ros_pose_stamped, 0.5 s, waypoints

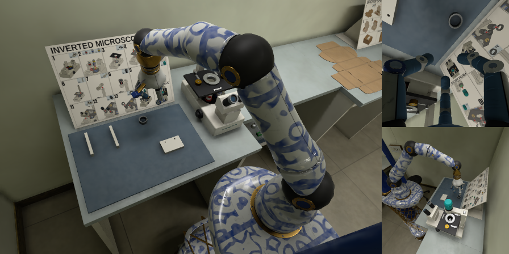R 585 180 142, 14 -15 -98, 99 11 12, 46, tips 0 -31 146, 27 16 146, -27 16 146. Base. Camera 11 409 754, 50 -37 -78, -44 -89 14
pose: {position: {x: 0.5854, y: 0.1801, z: 0.1416}, orientation: {x: 0.666, y: 0.739, z: -0.008, w: 0.102}}
gripper: {position: 0.0459}
thumb: {thumb_x: 0.0000, thumb_y: -0.0306, thumb_z: 0.1461}
index: {index_x: 0.0269, index_y: 0.0157, index_z: 0.1462}
middle: {middle_x: -0.0269, middle_y: 0.0155, middle_z: 0.1463}
base: {forward: 0.0000, left: 0.0000, turn_left: 0.000}

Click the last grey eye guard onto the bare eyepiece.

pose: {position: {x: 0.5896, y: 0.2279, z: 0.0530}, orientation: {x: 0.705, y: 0.710, z: 0.000, w: -0.001}}
gripper: {position: 0.0461}
thumb: {thumb_x: 0.0000, thumb_y: -0.0309, thumb_z: 0.1461}
index: {index_x: 0.0269, index_y: 0.0158, index_z: 0.1462}
middle: {middle_x: -0.0272, middle_y: 0.0156, middle_z: 0.1464}
base: {forward: -0.0001, left: 0.0000, turn_left: 0.000}
